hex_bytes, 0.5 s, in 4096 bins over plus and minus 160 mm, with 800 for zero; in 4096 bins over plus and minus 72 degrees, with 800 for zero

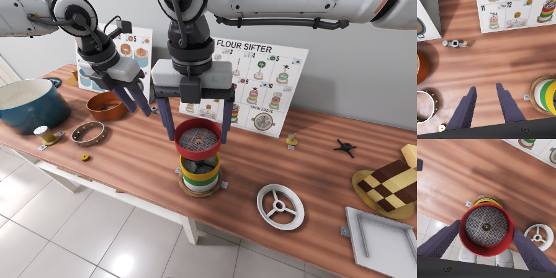R -25 285 269, 0 100 0, 100 0 -8, 111. L -209 314 405, 8 97 23, 94 0 -34, 44. Base. Camera 1287, 0 74 67, 100 0 0

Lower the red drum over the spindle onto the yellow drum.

802800AAA8008078002D8800800800800800800A89800800800
